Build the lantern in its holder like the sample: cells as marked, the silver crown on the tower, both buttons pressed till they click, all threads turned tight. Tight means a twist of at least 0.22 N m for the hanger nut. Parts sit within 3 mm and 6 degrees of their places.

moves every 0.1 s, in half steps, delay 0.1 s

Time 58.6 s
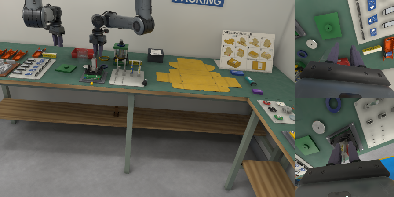C531 R437642613500600500588500453024e503575565 L363640636500600500413500550034e370573547

R566506497500602500500
R568506496500602500500
R568506496500600500500
R568506496500600500500
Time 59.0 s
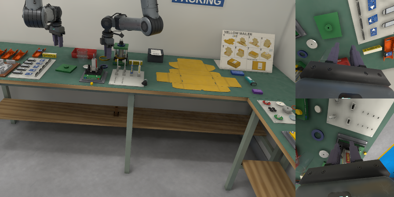C531 R452643612500600500529500404030e513571552 L362640636500600500413500550034e370573547

R566506497500600500500
R568506496499600498500
R568506496499600498500
R566506497502600499500
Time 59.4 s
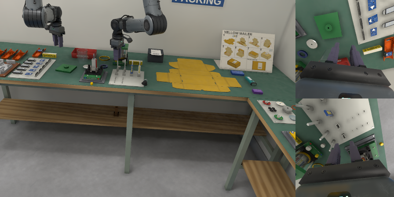C531 R467645611500600499452499412030e514567539 L362640636500600500413500550034e370573547

R566506497502600499500
R566506499500600500500
R560506498500590500500
R551506497499578498500
